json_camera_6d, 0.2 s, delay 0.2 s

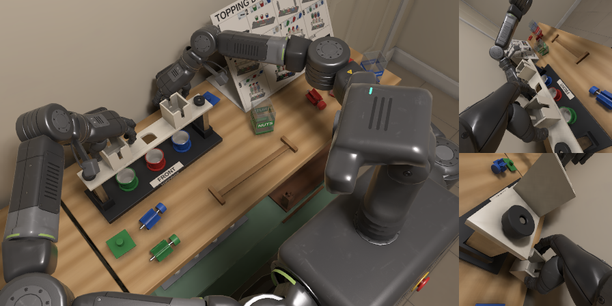R -162 -148 1123, -15 38 91, -81 48 -33, 48, tips 15 15 124, 25 77 125, 7 77 125, -10 42 56, -22 42 51. L -265 -13 892, -15 41 90, -74 56 -38, 67, tips 15 -6 124, 24 -87 126, 6 -88 126, -10 -41 63, -21 -40 57. Base. Camera 905, -1 -56 -83
{"right": {"position": [-0.162, -0.148, 1.123], "rotation": [0.566, 0.790, -0.236, -0.811, 0.482, -0.330], "gripper": 0.048, "thumb": [0.015, 0.015, 0.124], "index": [0.025, 0.077, 0.125], "middle": [0.007, 0.077, 0.125], "ring": [-0.010, 0.042, 0.056], "little": [-0.022, 0.042, 0.051]}, "left": {"position": [-0.265, -0.013, 0.892], "rotation": [0.660, 0.719, -0.218, -0.735, 0.559, -0.383], "gripper": 0.067, "thumb": [0.015, -0.006, 0.124], "index": [0.024, -0.087, 0.126], "middle": [0.006, -0.088, 0.126], "ring": [-0.010, -0.041, 0.063], "little": [-0.021, -0.040, 0.057]}, "base": [0.000, 0.000, 0.000]}

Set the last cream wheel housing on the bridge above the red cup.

{"right": {"position": [-0.162, -0.148, 1.123], "rotation": [0.566, 0.790, -0.236, -0.811, 0.482, -0.330], "gripper": 0.033, "thumb": [0.018, 0.052, 0.113], "index": [0.022, 0.058, 0.121], "middle": [0.006, 0.057, 0.119], "ring": [-0.010, 0.042, 0.057], "little": [-0.021, 0.041, 0.052]}, "left": {"position": [-0.265, -0.021, 0.880], "rotation": [0.660, 0.719, -0.217, -0.735, 0.559, -0.383], "gripper": 0.067, "thumb": [0.015, -0.006, 0.124], "index": [0.024, -0.088, 0.126], "middle": [0.006, -0.088, 0.126], "ring": [-0.010, -0.041, 0.066], "little": [-0.021, -0.040, 0.059]}, "base": [0.000, 0.000, 0.000]}
